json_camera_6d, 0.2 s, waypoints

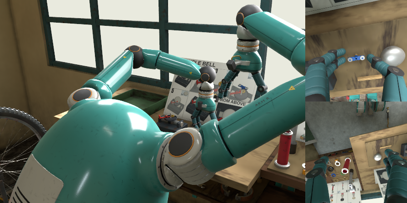R 272 -9 907, 3 93 35, -68 -24 70, 126, tips 0 -75 146, 12 74 147, -12 74 147. L 218 118 1264, 3 94 35, 65 25 -72, 49, tips 0 34 145, 12 -32 146, -12 -32 146. Base. Camera 603, -3 -93 -35
{"right": {"position": [0.272, -0.009, 0.907], "rotation": [-0.736, 0.261, -0.624, -0.676, -0.241, 0.696], "gripper": 0.126, "thumb": [0.000, -0.075, 0.146], "index": [0.012, 0.074, 0.147], "middle": [-0.012, 0.074, 0.147]}, "left": {"position": [0.218, 0.118, 1.264], "rotation": [0.762, -0.250, 0.597, 0.647, 0.249, -0.721], "gripper": 0.049, "thumb": [0.000, 0.034, 0.145], "index": [0.012, -0.032, 0.146], "middle": [-0.012, -0.032, 0.146]}, "base": [0.000, 0.000, 0.000]}

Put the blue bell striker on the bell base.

{"right": {"position": [0.272, -0.009, 0.907], "rotation": [-0.736, 0.261, -0.624, -0.676, -0.241, 0.697], "gripper": 0.126, "thumb": [0.000, -0.075, 0.146], "index": [0.012, 0.074, 0.147], "middle": [-0.012, 0.074, 0.147]}, "left": {"position": [0.218, 0.117, 1.264], "rotation": [0.762, -0.250, 0.597, 0.647, 0.249, -0.721], "gripper": 0.037, "thumb": [0.000, 0.029, 0.145], "index": [0.012, -0.028, 0.146], "middle": [-0.012, -0.028, 0.147]}, "base": [0.000, 0.000, 0.000]}
